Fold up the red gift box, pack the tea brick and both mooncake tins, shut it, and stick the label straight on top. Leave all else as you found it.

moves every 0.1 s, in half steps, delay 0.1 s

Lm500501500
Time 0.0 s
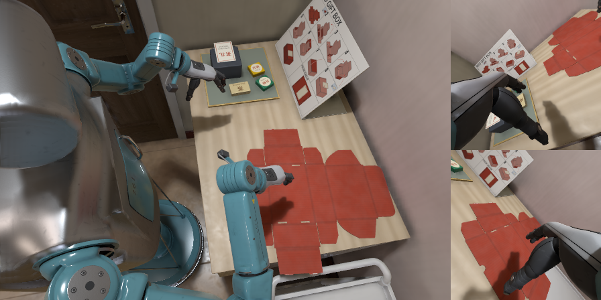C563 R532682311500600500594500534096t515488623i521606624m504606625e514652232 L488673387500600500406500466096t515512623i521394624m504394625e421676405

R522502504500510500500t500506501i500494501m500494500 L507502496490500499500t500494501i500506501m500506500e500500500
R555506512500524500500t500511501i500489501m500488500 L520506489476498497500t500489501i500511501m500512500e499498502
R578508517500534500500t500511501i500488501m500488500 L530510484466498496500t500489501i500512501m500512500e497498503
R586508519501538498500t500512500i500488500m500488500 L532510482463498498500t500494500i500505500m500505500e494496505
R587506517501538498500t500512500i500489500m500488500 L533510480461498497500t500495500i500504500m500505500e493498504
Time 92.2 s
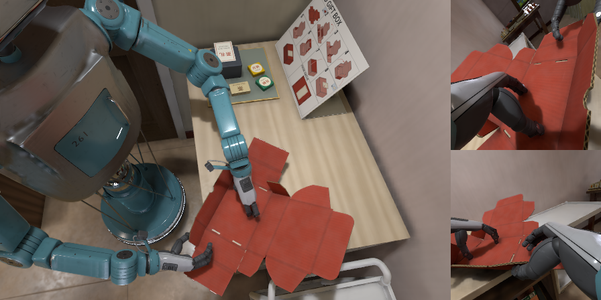C563 R485713277553552567580494441049t515514625i521578625m504578625e368689272 L519719310500600499455501590080t515500624i521407626m504403625e487660400

R551480504510498493500 Lt500499501
R551484519508496494500t503502500
R547490532506490495500t504502500
R540498541505484497500 Lt501496500i500501500m500502501
R532508547502478499500t504502500 Lt501493500i500503500m500503500
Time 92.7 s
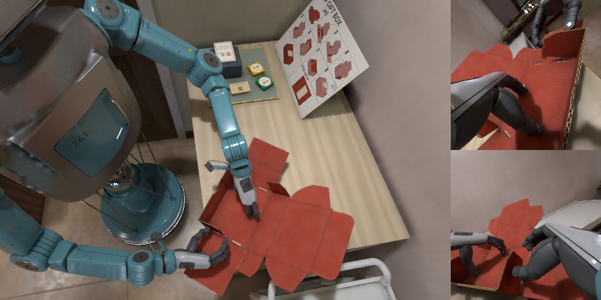C563 R497708281552544573583493445048t514515624i521578625m504578625e379688269 L519719310500600500455500590079t515500625i521407626m504403625e487660400

R525514551500474500500t503501500
R514518552499472502500 Lt501494500i500502500
R506522552499468502500 Lt501496501i500501500
R498526549495466503500 Lt500497500
R495524540493470502500t500499500 Lt500498500i501500500
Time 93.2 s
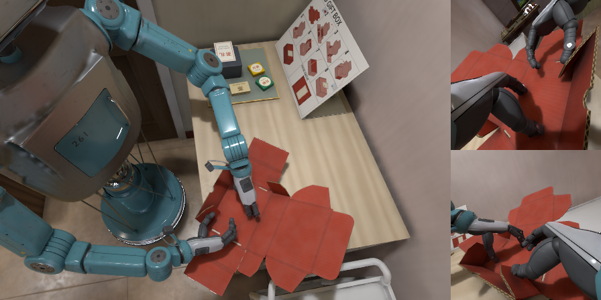C563 R500712295532544584594493468046t517517624i521578625m504578625e390686268 L519719310500600500456500590080t515500624i521407625m504403624e487660400

R495516524 Lt500499500m500502501
R501506502t499498500 Li500499500
R512494481499502502500t498497500
R518486461500510500500t498496500 Lt500500501
R506484450502520501500t498497500
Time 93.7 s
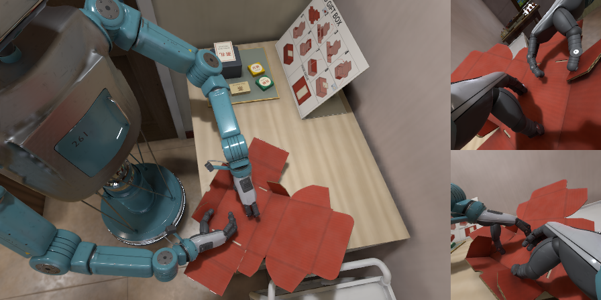C563 R500713296523547585597494477047t517516624i521578625m504578625e394685267 L519719310500600500455500590080t515500624i521407625m504403624e487660400

R490486447502530499500t498498500
R484484447502534499500
R484484449502532499500
R484484449504532499500t500500501 Lt501499500
R482486447502528499500t500501500
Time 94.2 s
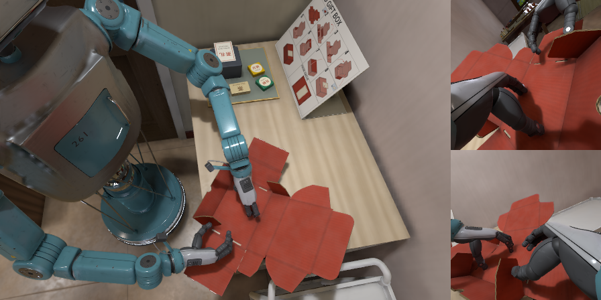C563 R497708283545545577588494452049t515514624i521578625m504578625e384686265 L519719310500600500455500590080t515500625i521407625m504403624e487660400

R483490443502518499500
R484494439
R484496435
R485496444
R493498467 Lt501500500
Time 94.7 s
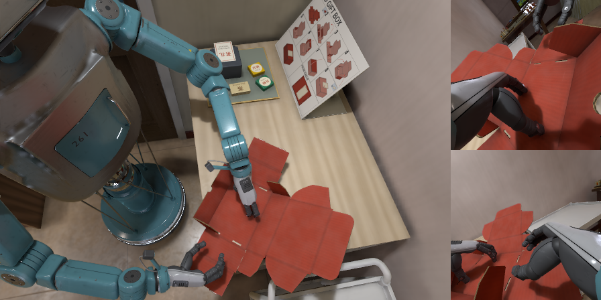C563 R492705267554544572582494443048t515515624i521578625m504578625e377685261 L519719310500600500456500590080t515500625i521407625m504403624e487660400

hold
R502504499
hold
hold
R512504495505506506500
